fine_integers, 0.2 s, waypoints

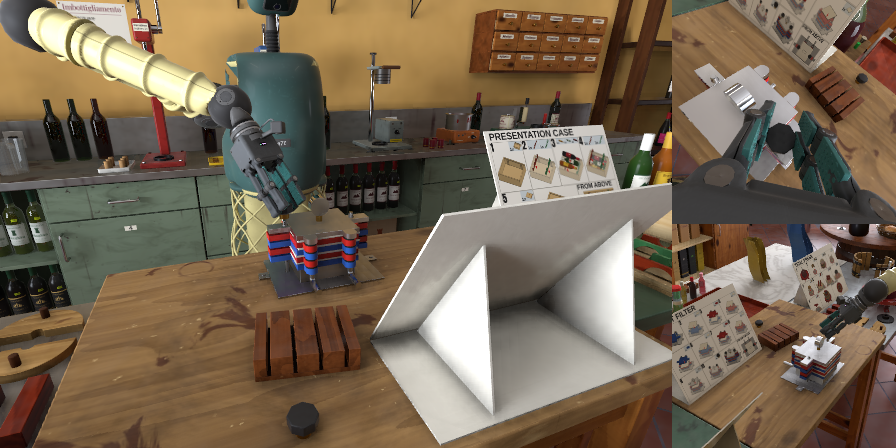R 764 -51 164, 54 40 -74, 60 -80 0, 34. Base. Camera 1468 -117 388, -91 22 -36, 23 97 0
76367,-5080,16369,-26034,-8612,-9979,3376,0,0,0

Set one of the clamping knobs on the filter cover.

76392,-5131,15996,-26034,-8606,-9981,0,-14,3,-1
